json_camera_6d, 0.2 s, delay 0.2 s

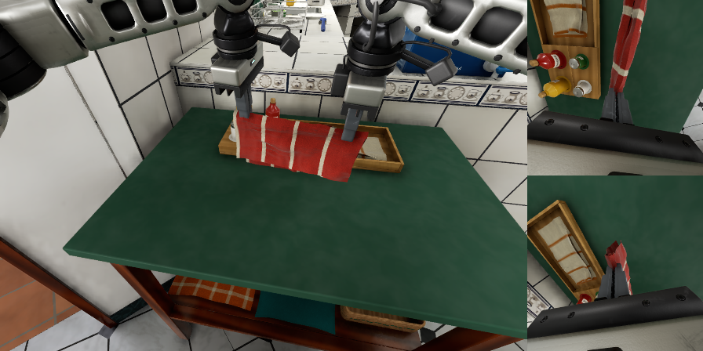R 155 -78 413, 5 62 78, -33 75 -57, 2. L -36 -127 465, 5 62 78, -34 75 -57, 2. Base. Head 15 42. Camera 1155, 0 -74 -67
{"right": {"position": [0.155, -0.078, 0.413], "rotation": [0.941, 0.231, -0.248, -0.335, 0.748, -0.573], "gripper": 0.002}, "left": {"position": [-0.036, -0.127, 0.465], "rotation": [0.940, 0.238, -0.245, -0.338, 0.748, -0.571], "gripper": 0.002}, "base": [0.000, 0.000, 0.000], "head": [0.260, 0.734]}

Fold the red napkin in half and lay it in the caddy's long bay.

{"right": {"position": [0.246, -0.106, 0.439], "rotation": [0.961, 0.193, -0.198, -0.259, 0.880, -0.399], "gripper": 0.003}, "left": {"position": [0.050, -0.143, 0.480], "rotation": [0.961, 0.191, -0.199, -0.257, 0.881, -0.397], "gripper": 0.003}, "base": [0.000, 0.000, 0.000], "head": [0.257, 0.734]}
